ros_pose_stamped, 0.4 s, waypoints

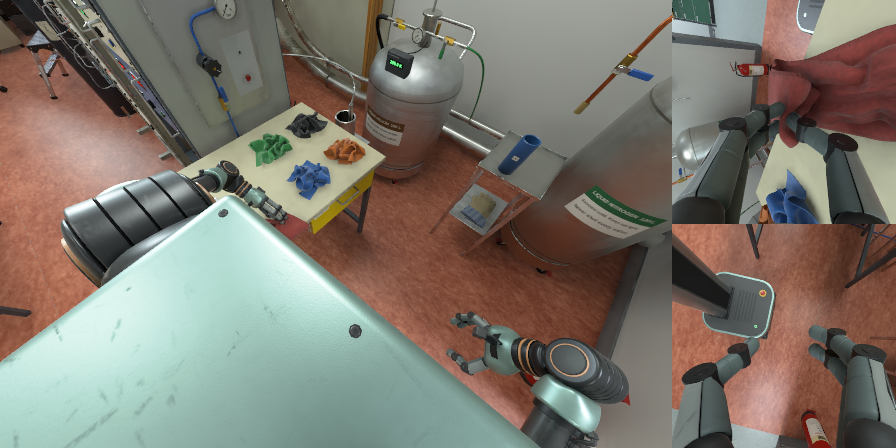R 321 -155 922, -4 42 -90, 96 25 7, 55, tips 0 -36 145, 12 35 147, -12 36 147. L 309 478 829, 20 -75 -63, -16 61 -78, 0, tips 0 11 145, 12 -7 148, -12 -7 148. Base. Head 40 60. Camera 102 45 1547, 38 32 -87, 64 -77 0
right_pose: {position: {x: 0.3214, y: -0.1545, z: 0.9223}, orientation: {x: -0.590, y: -0.777, z: -0.159, w: 0.150}}
right_gripper: {position: 0.0547}
right_thumb: {thumb_x: 0.0000, thumb_y: -0.0364, thumb_z: 0.1454}
right_index: {index_x: 0.0115, index_y: 0.0350, index_z: 0.1466}
right_middle: {middle_x: -0.0115, middle_y: 0.0358, middle_z: 0.1470}
left_pose: {position: {x: 0.3089, y: 0.4780, z: 0.8290}, orientation: {x: -0.116, y: 0.894, z: -0.428, w: 0.056}}
left_gripper: {position: 0.0005}
left_thumb: {thumb_x: 0.0000, thumb_y: 0.0105, thumb_z: 0.1452}
left_index: {index_x: 0.0115, index_y: -0.0068, index_z: 0.1484}
left_middle: {middle_x: -0.0115, middle_y: -0.0074, middle_z: 0.1483}
base: {forward: 0.0000, left: 0.0000, turn_left: 0.000}
head: {pan: 0.699, tilt: 1.046}

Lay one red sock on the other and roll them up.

right_pose: {position: {x: 0.3216, y: -0.1551, z: 0.9222}, orientation: {x: -0.585, y: -0.781, z: -0.157, w: 0.149}}
right_gripper: {position: 0.0542}
right_thumb: {thumb_x: 0.0000, thumb_y: -0.0365, thumb_z: 0.1454}
right_index: {index_x: 0.0115, index_y: 0.0360, index_z: 0.1474}
right_middle: {middle_x: -0.0115, middle_y: 0.0340, middle_z: 0.1467}
left_pose: {position: {x: 0.3078, y: 0.4823, z: 0.8210}, orientation: {x: -0.117, y: 0.883, z: -0.451, w: 0.057}}
left_gripper: {position: 0.0000}
left_thumb: {thumb_x: 0.0000, thumb_y: -0.0156, thumb_z: 0.1312}
left_index: {index_x: 0.0115, index_y: 0.0161, index_z: 0.1359}
left_middle: {middle_x: -0.0115, middle_y: 0.0149, middle_z: 0.1365}
base: {forward: 0.0000, left: -0.0003, turn_left: 0.000}
head: {pan: 0.698, tilt: 1.046}
